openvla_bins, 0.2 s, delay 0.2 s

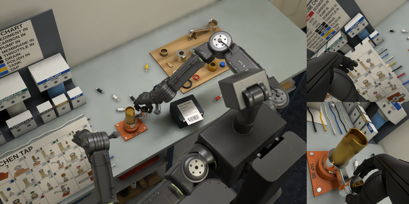R -42 36 1777, 1 55 83, -93 -31 22, 37, tips 12 15 104, 20 64 105, 6 65 105, -8 34 48, -18 34 44. L -233 159 1447, 0 55 83, 65 64 -42, 81, tips 13 10 103, 18 -89 104, 3 -90 105, -11 -90 102, -24 -88 86. Base. Camera 1597, 1 -55 -83

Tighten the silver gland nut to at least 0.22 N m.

127 128 128 129 99 82 122 128 128 128 128 128 128 128 128 128 128 127 130 127 128 129 128 128 128 128 128 128 255 128 128 128 128 128 128 128 128 128 128 128 128 128 128 128 128 128 128
